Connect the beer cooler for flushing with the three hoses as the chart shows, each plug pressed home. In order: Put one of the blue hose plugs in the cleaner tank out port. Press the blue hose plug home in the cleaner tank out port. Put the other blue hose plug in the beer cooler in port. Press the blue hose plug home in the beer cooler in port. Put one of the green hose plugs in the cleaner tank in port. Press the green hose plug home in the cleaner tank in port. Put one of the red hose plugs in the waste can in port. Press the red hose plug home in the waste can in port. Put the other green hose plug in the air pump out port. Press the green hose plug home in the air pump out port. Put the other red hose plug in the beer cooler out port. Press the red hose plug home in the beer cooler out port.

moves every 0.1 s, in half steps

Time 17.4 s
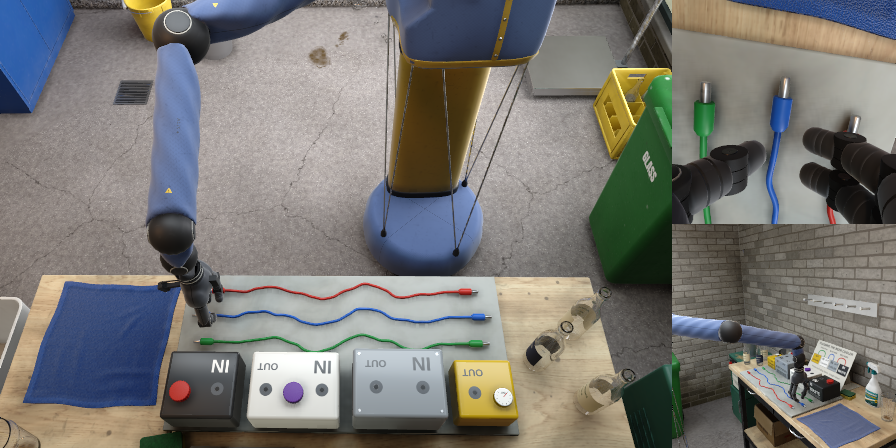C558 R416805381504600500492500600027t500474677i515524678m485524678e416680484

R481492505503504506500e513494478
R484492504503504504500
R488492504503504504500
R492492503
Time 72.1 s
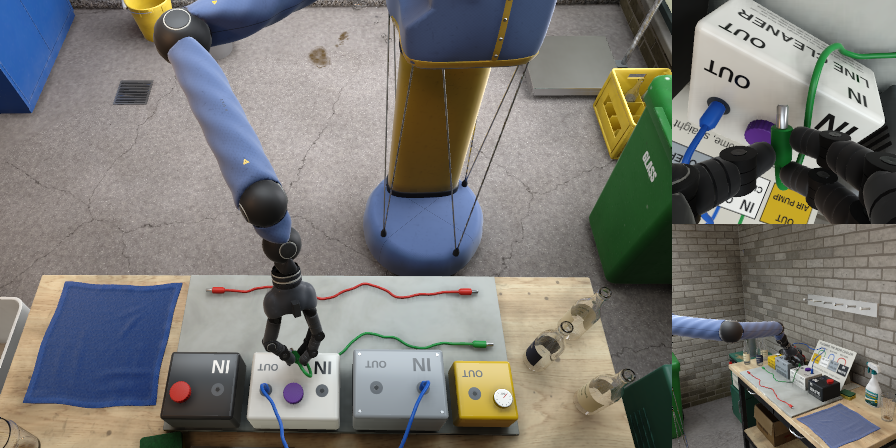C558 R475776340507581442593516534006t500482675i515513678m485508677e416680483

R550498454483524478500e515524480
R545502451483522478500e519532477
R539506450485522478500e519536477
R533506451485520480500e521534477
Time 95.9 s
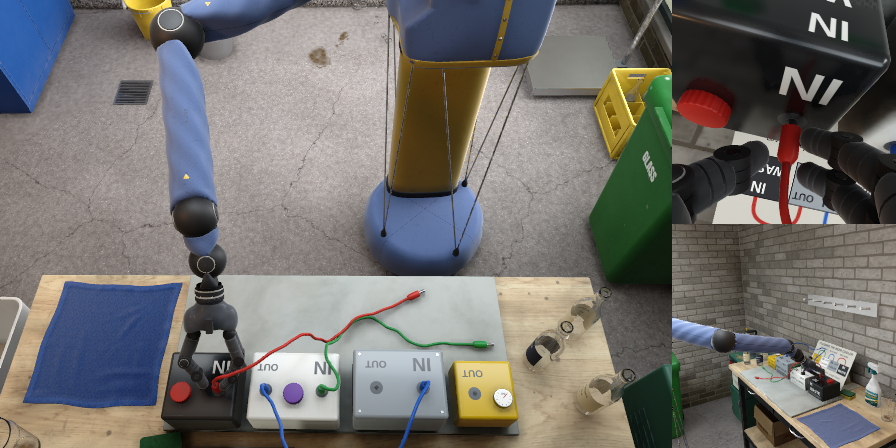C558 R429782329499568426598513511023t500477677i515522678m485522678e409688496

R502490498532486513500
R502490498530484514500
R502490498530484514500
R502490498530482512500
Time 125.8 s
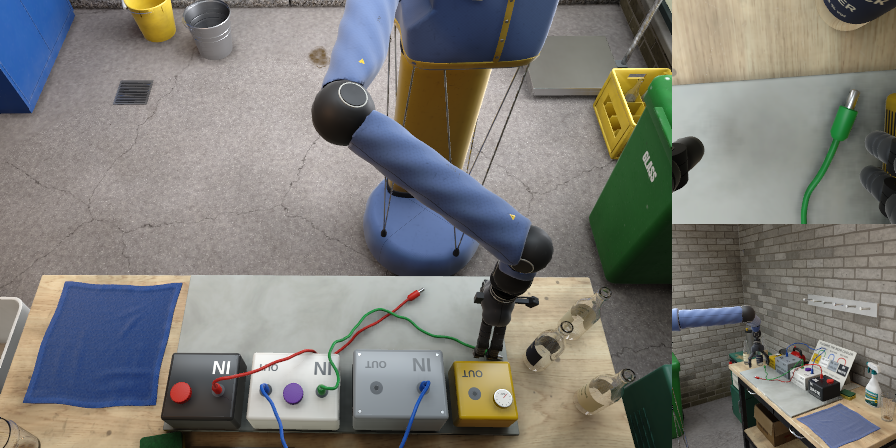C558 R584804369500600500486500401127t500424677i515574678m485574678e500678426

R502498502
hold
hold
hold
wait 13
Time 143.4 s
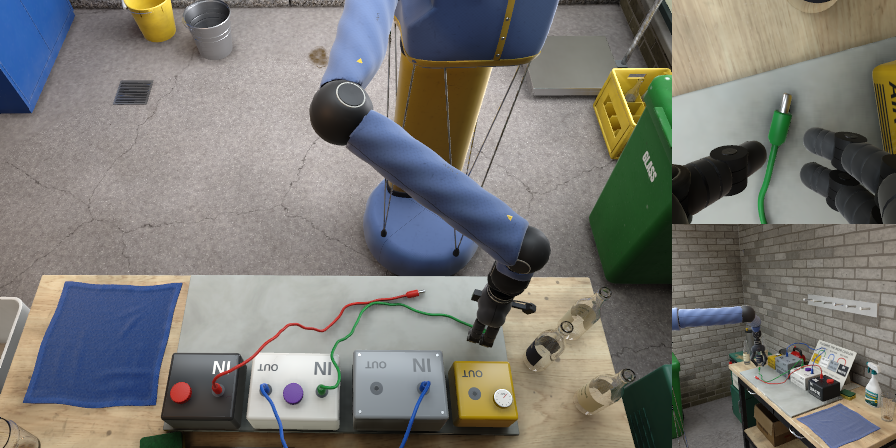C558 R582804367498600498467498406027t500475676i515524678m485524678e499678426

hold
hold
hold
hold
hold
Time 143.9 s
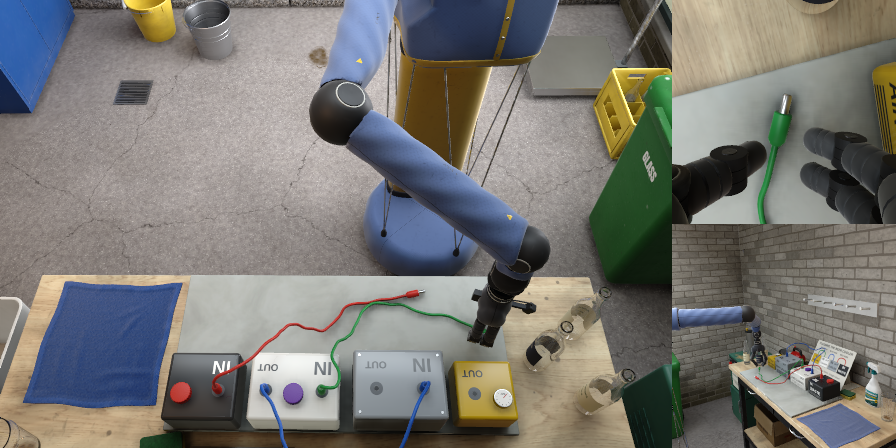C558 R582804368499600498467497405027t500475676i515524678m485524678e499678426

R503498504
R503498504
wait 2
R502498502
R507502503500500502500
R510504502501498506500
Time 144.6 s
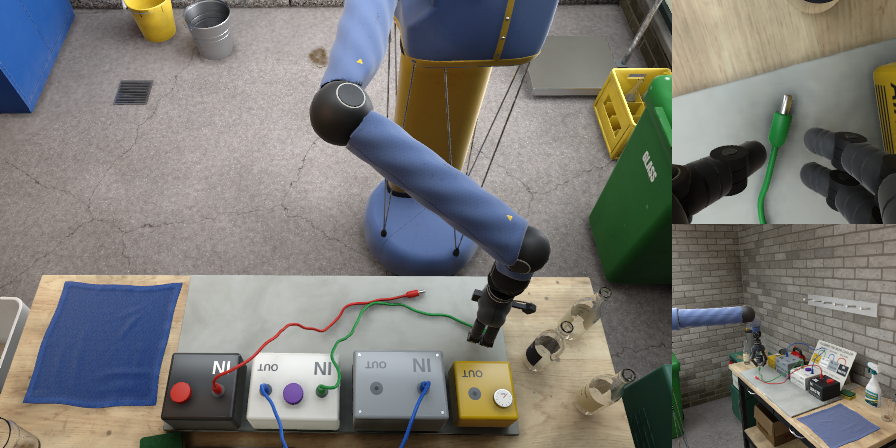C558 R582805368498600498468497405027t500475676i515524678m485524678e500679426

R512504502501496508500
R512504502501496508500
R509506505
R505506503
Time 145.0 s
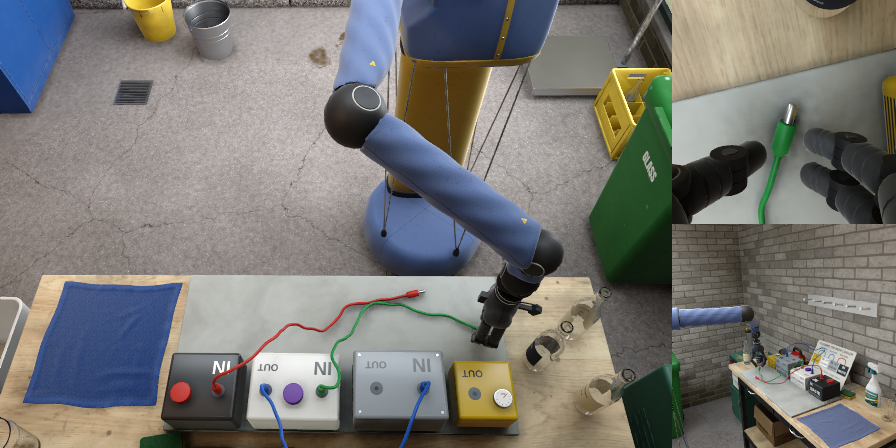C558 R584807368494600499470497405027t500475676i515524678m485524678e506679424

R500508502
R500508502
R502508502
R504508501
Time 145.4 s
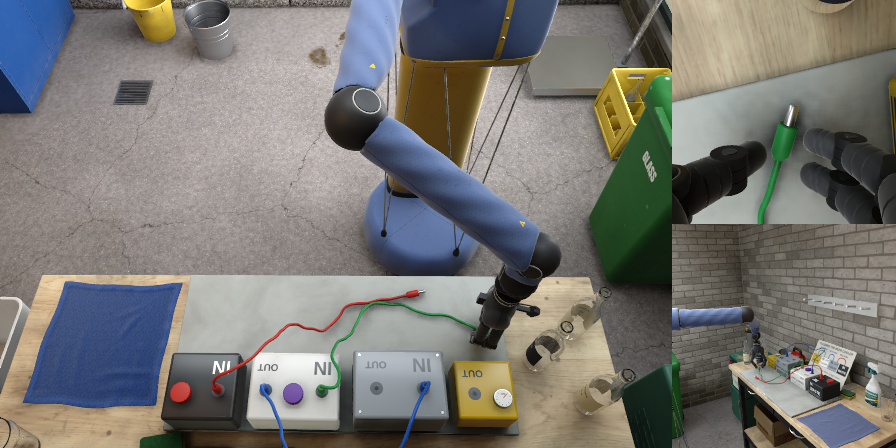C558 R584809368494600499470497405027t500475676i515524678m485524678e506681424

R504508501
R502506502
R500504502
R499504504e506500499
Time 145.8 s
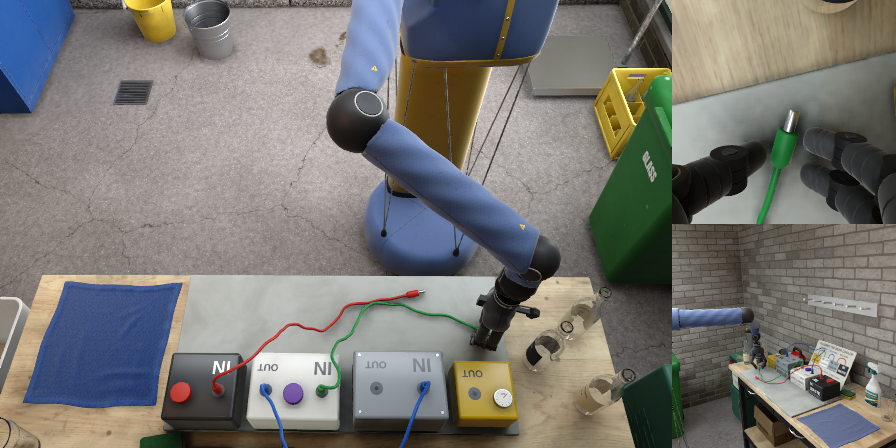C558 R584811368494600499470497405027t500475676i515524678m485524678e507682424

R499504504e506500499
R500502502e506506499
R503504504
R502498502t500499501
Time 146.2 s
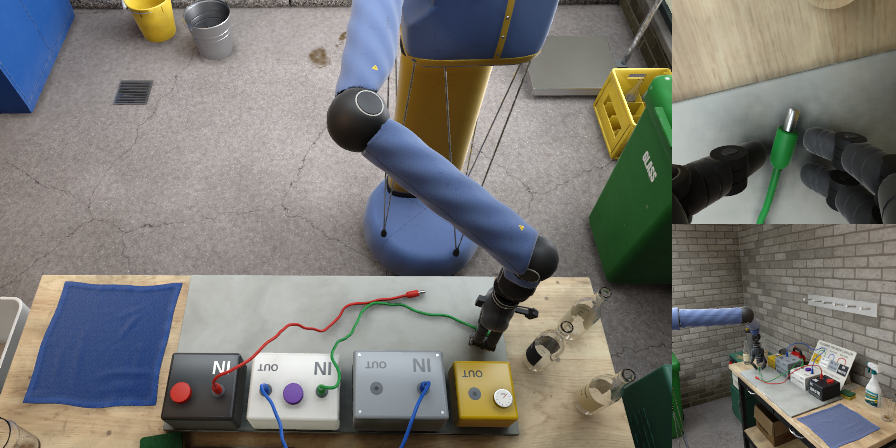C558 R584812368494600499470497405027t500475676i515524678m485524678e507682424

hold
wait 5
R503502504t500503500i500496500m500496500
Rt500505500m500495500
Ri500496500m500495500
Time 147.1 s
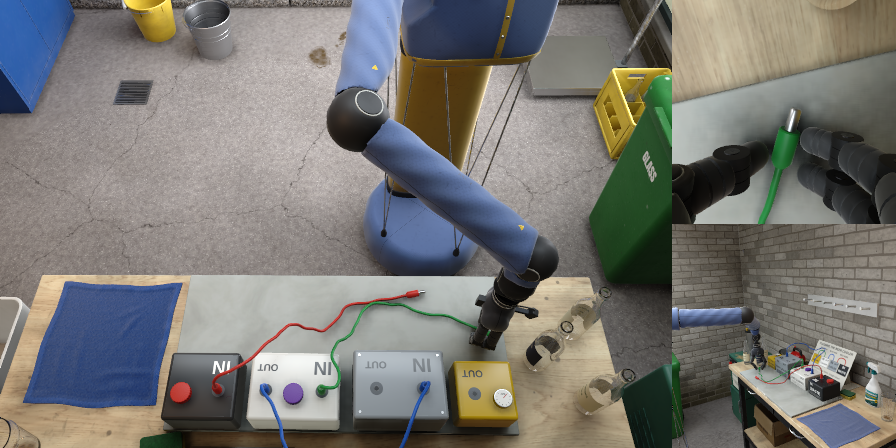C558 R584812368494600499470497405022t500477677i515521678m485521678e507682424

Rt500505500i500496500m500495500
Rt500505500i500496500m500495500
Rt500506500i500495500m500495500
Rt500506499i500495500m500495500
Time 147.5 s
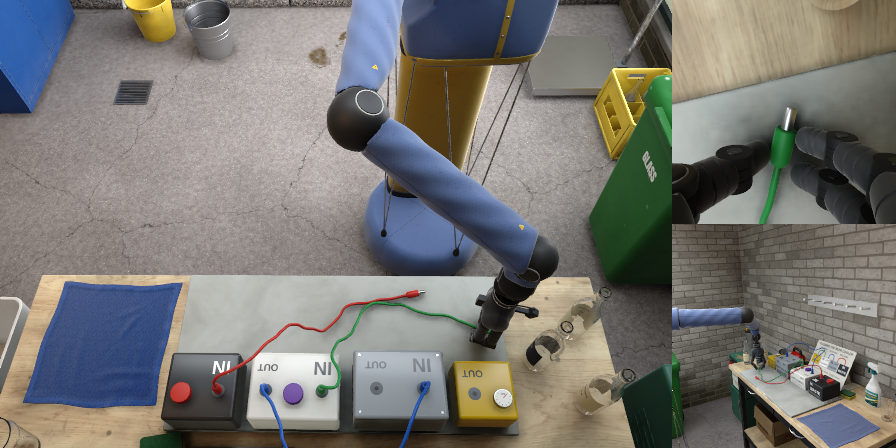C558 R584812368494600499470498405017t500478678i515518678m485515678e507682424

Rt500502499i500501500m500495500
Ri500501500m500495500
Rm500494500
R500502500i500499500m500498500
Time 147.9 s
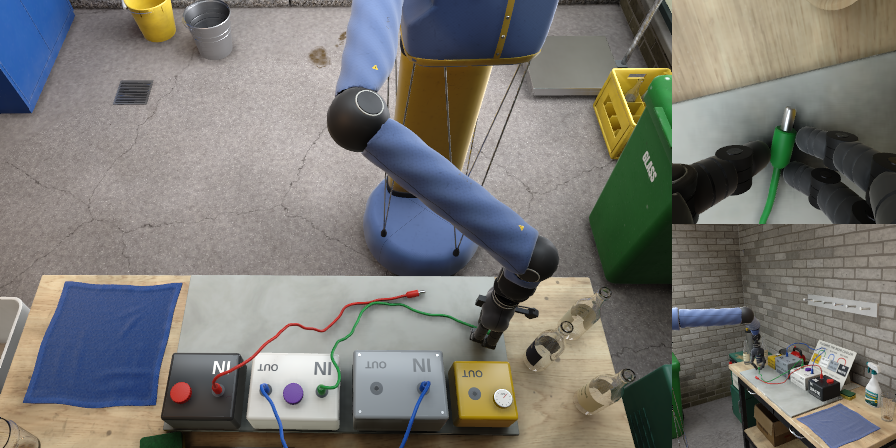C558 R584812368494600499470498405014t500478677i515519678m485510679e507682424

Rt500510496i500493497m500494497
Rt500519493i500486495m500489494
Rt500525489i500482493m500484492
Ri500483493m500484492
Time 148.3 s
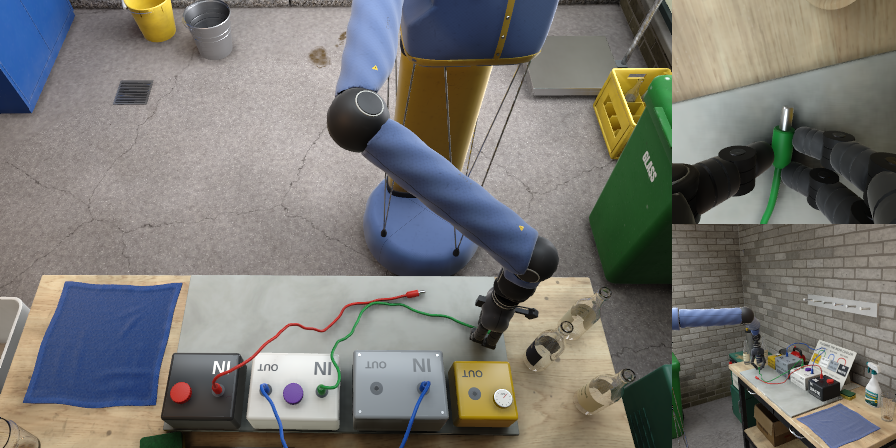C558 R584812368494600499470497405009t500481676i515515677m485509677e507682424

R502494502
R502488502
R500480502t500520491i500485494m500486493
R500478502t500516494i500489496m500489495
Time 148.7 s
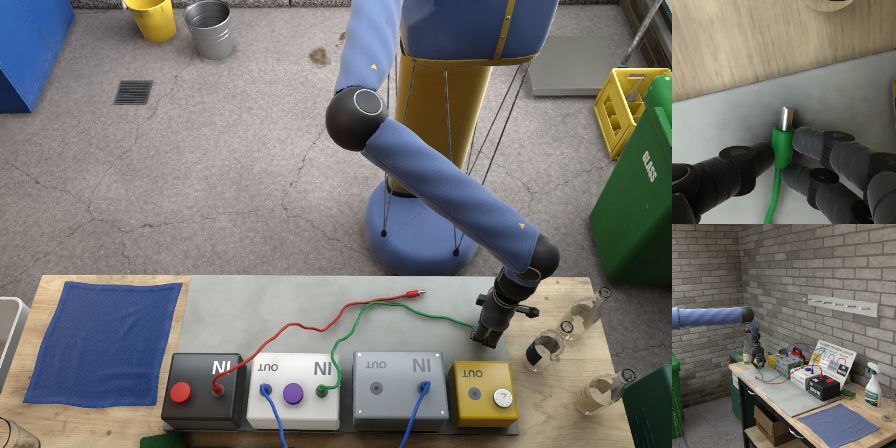C558 R584810368494600499470497405009t500481676i515515677m485509677e506681424

R503484504
R503492504
hold
hold
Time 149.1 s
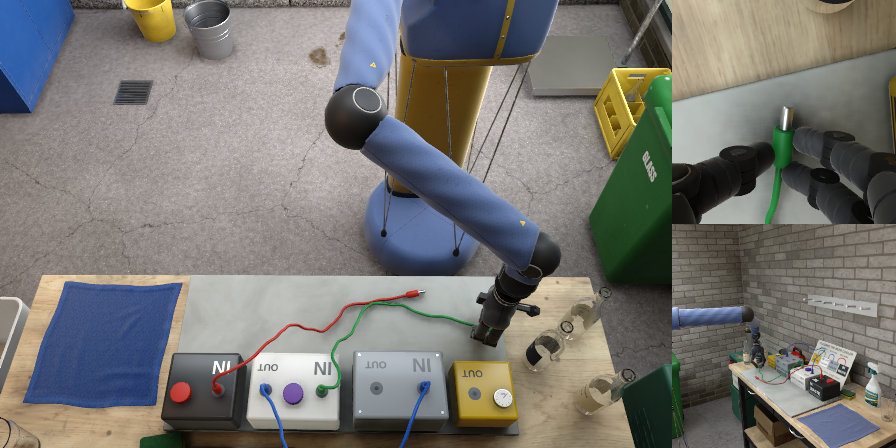C558 R584808368494600499470497405009t500481676i515516678m485509678e506680424

R502504502497498496500
R500510502495498493500
R499510504495498493500t500511496i500492497m500494497
R501508504497498494500t500502498i500500499m500505499
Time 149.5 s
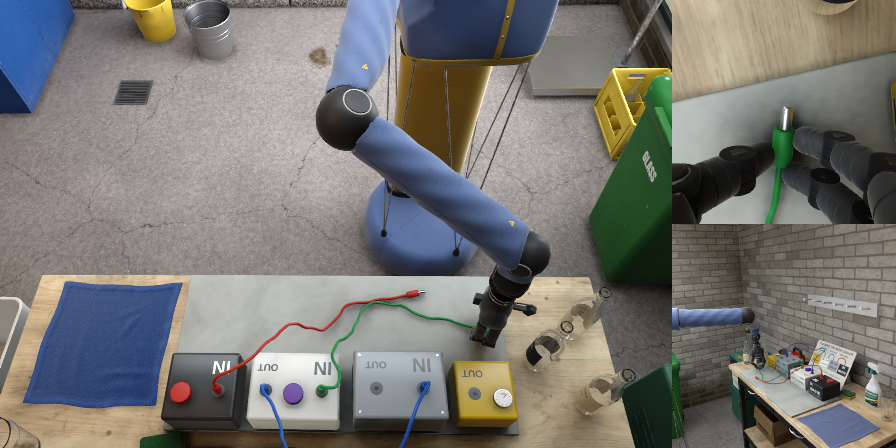C558 R584811368498600496471495404010t500481676i515516678m485510678e502681425

R503506504497498496500t500496500i500506500m500512500
R502504502t500495501m500512501
R504500501t500494501i500506501m500510501
R504500501t500497501i500503501m500504501
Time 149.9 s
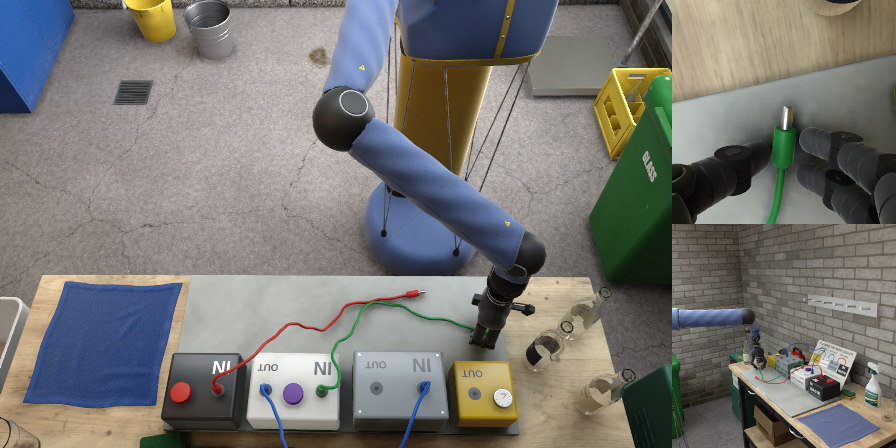C558 R584812368499600495472495404023t500477676i515522678m485522678e500683426

Ri500501500m500501500
hold
Rt500502501i500496500m500495500
Rt500504500i500496500
Rt500504500i500496500m500495500
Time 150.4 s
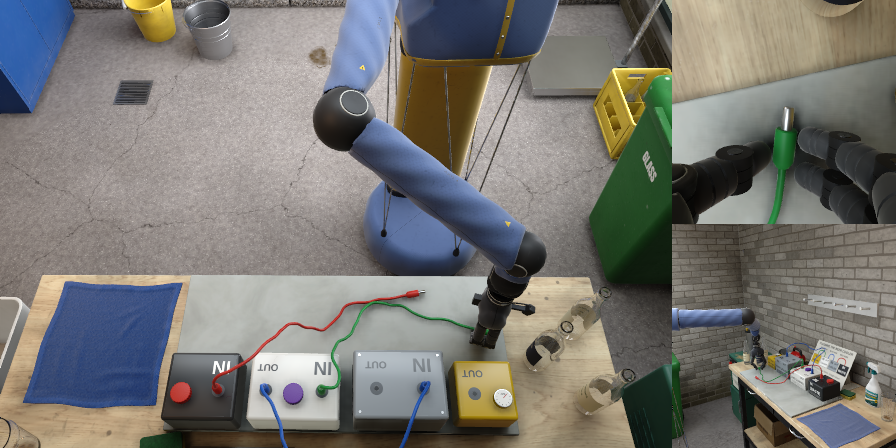C558 R584812368499600495472495404018t500478677i515519678m485519678e501683426

R502502502t500505500i500495500m500495500
Rt500505500i500495500m500495500
Rt500505500i500501500m500495500
Rt500501500m500495500
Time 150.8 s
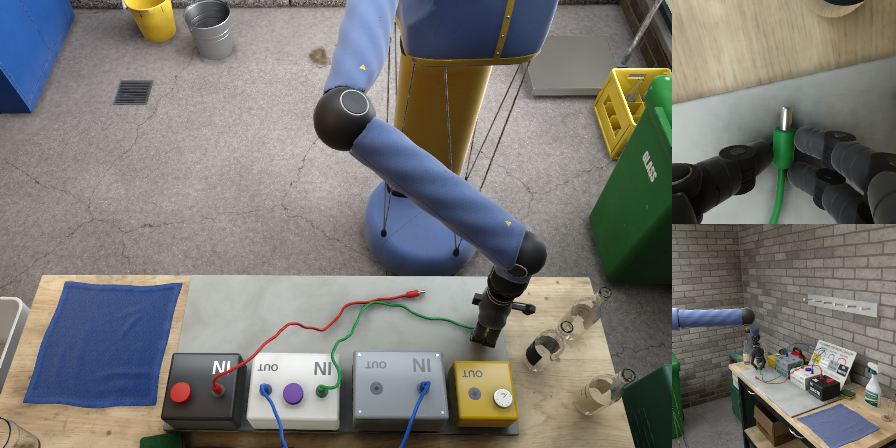C558 R584812368499600496472496404013t500480677i515518678m485514678e501683426

Rt500501499m500495500
Rt500506498i500496499m500497499
Rt500516494i500489497m500491496
Rt500524490i500483494m500485493
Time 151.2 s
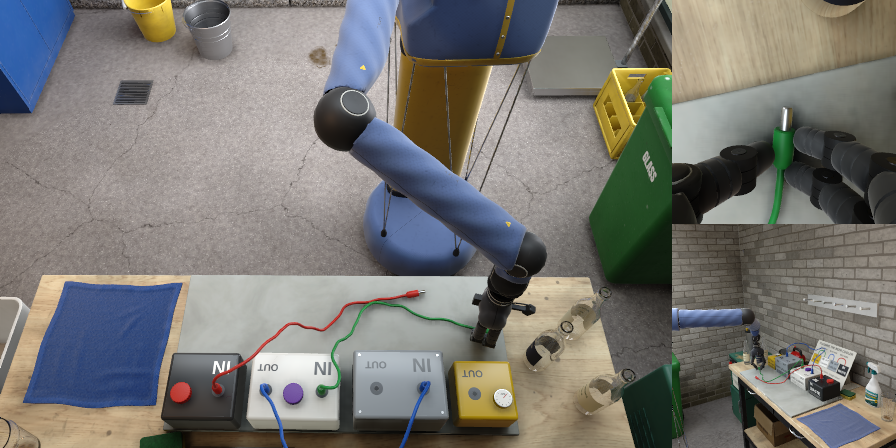C558 R584812368499600496472496404010t500482677i515516678m485512678e501683426

Rt500525488i500482493m500482491
hold
R500494502t500524489
R500488502
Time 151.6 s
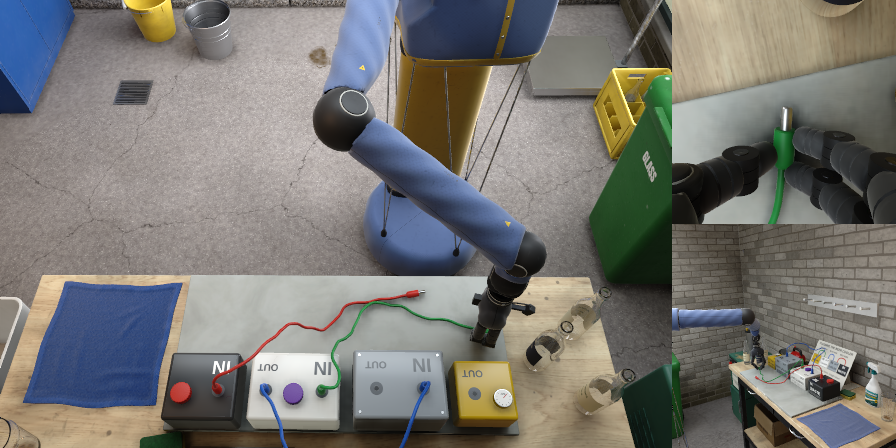C558 R584811368499600495472495404008t500483676i515516678m485512678e501683426

R502480502t500521491i500484494m500484493
R502478502t500516493i500488495m500487494
R502484502
Rt500517493
